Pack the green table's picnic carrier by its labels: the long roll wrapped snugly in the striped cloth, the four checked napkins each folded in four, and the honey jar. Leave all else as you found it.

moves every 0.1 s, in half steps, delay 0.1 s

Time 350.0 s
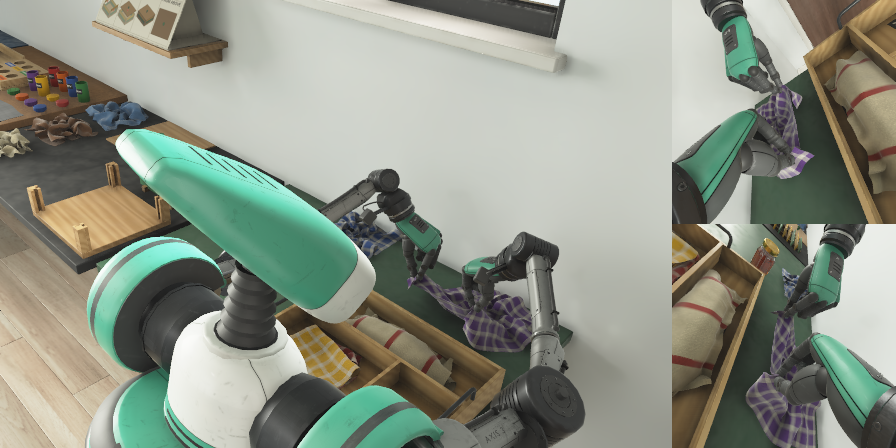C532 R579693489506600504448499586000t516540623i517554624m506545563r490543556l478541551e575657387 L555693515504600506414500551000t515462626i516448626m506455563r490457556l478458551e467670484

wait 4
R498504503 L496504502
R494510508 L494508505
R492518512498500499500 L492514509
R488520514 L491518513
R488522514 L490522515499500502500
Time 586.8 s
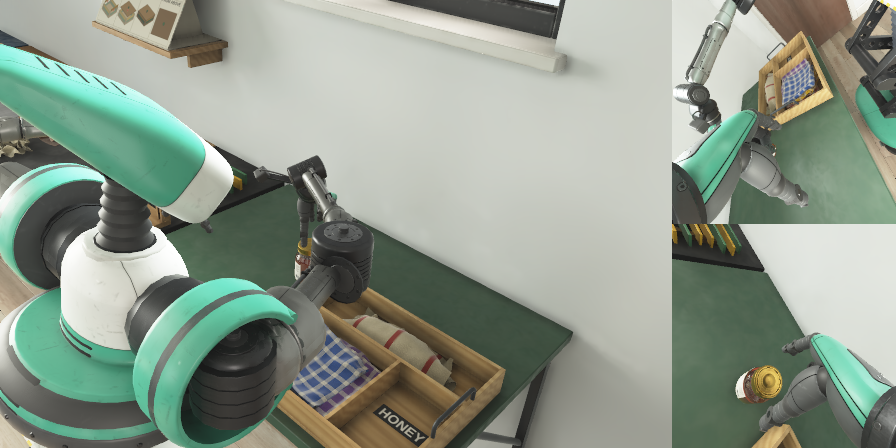C532 R493685543500600499519501598096t515488623i524601626m506606625r490540566l479539559e508631436 L431665516506599512413500549071t515512623i515396624m506456574r490460566l479461560e336612484

R500520500
R500506500
hold
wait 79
R500502500
R500506500
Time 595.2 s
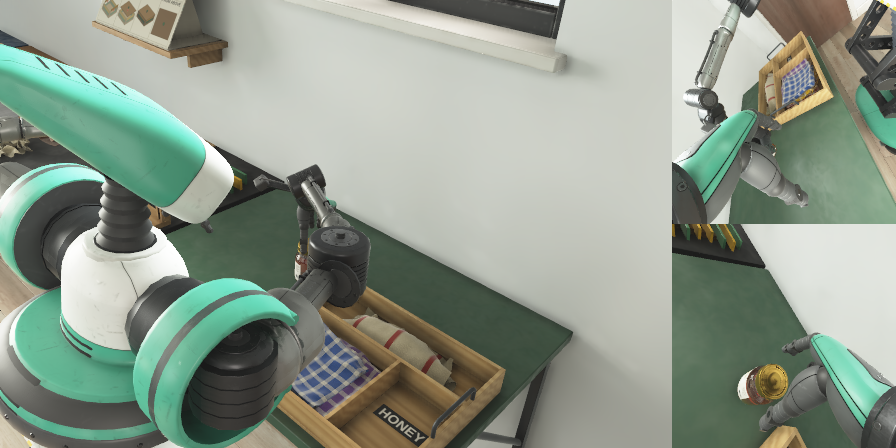C532 R493690543500600500520500598096t515488623i524601626m506606625r490540566l479539559e507634437 L431665515506599512413500549071t515512623i515396624m506456574r490460566l479461560e336612484

R501510498
R501512498
R500512500
R500510500502500501500
R500510500
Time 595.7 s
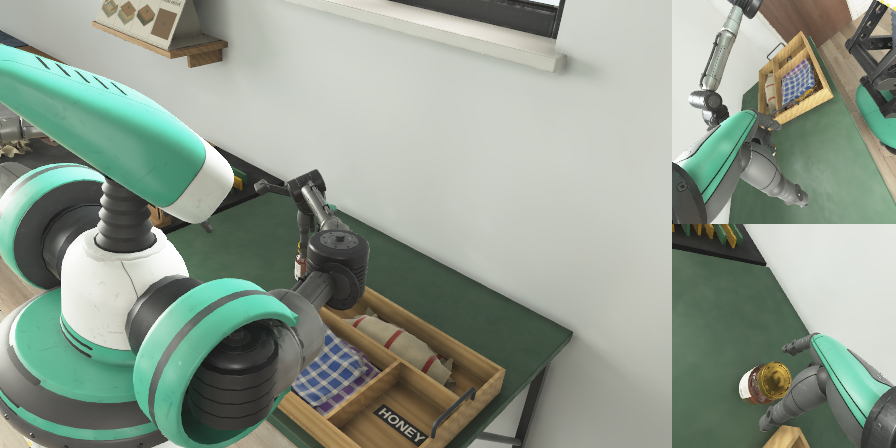C532 R493693543500600500520500598096t515488623i524601626m506606625r490540566l479539559e507635437 L431665515506599512413500549071t515512623i515396624m506456574r490460566l479461560e336612484

R500512500
R500512500
R500510500
R501510498
R501510498
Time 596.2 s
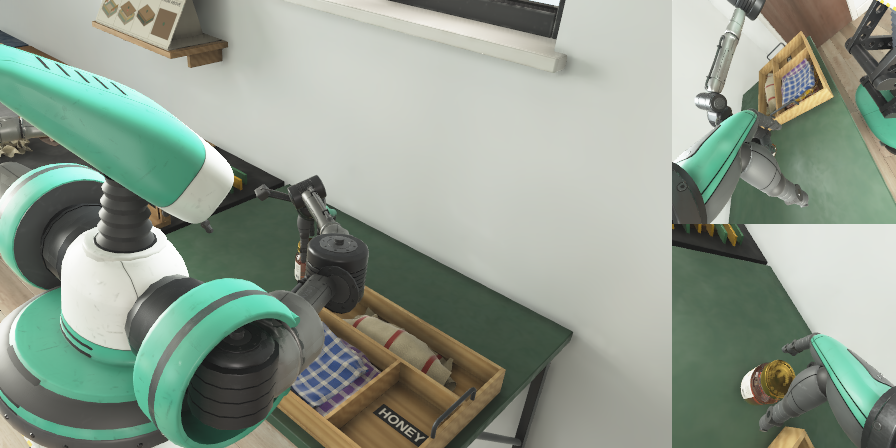C532 R493696544500600500520500598096t515488623i524601626m506606625r490540566l479539559e507637437 L431665515506599512413500549071t515512623i515396624m506456574r490460566l479461560e336612484

R501512498
R500512500
R500512500
R500510500
R500510500
